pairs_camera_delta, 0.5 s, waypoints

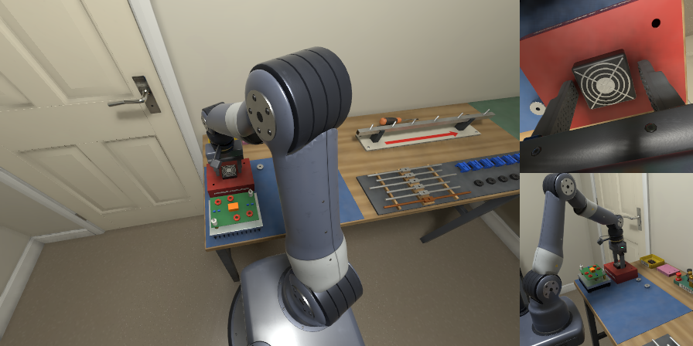R -110 -9 706, 0 60 80, -98 14 -11, 66. Base. Camera 624, 0 -60 -80

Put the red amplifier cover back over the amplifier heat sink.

position x=+1 y=+1 z=+1 rotation rx=+0.0 ry=-0.3 rz=-0.4 grip=-24
